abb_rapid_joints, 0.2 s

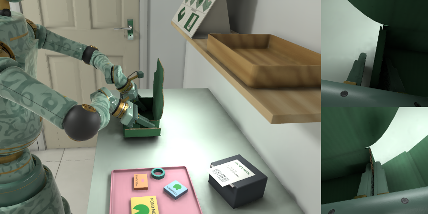R joints 78 36 -97 116 37 -103 131, 571 -152 847, 84 -12 -53, -14 -99 0, 2. L joints 75 20 -84 99 60 -107 102, 581 64 827, 62 10 -78, -11 -97 -21, 31. Torso joints 253. Base. Camera 373 -1041 1366, 23 87 -43, 97 -24 3
T_ROB_R: MoveAbsJ [77.6,36.4,-96.9,115.6,36.7,-102.9,131.0], vmax, fine, tool0;
T_ROB_R: g_MoveTo 2.1;
T_ROB_L: MoveAbsJ [75.1,19.6,-84.2,98.5,60.2,-106.9,101.5], vmax, fine, tool0;
T_ROB_L: g_MoveTo 30.6;
Set_torso [252.9];
Set_base [0.0,0.0,0.0];

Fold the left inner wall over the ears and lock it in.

T_ROB_R: MoveAbsJ [77.8,36.6,-97.6,115.6,37.3,-101.6,130.7], vmax, fine, tool0;
T_ROB_R: g_MoveTo 0.1;
T_ROB_L: MoveAbsJ [74.2,19.6,-85.3,97.8,56.8,-105.0,101.6], vmax, fine, tool0;
Set_torso [251.6];
Set_base [-0.1,-0.1,0.0];
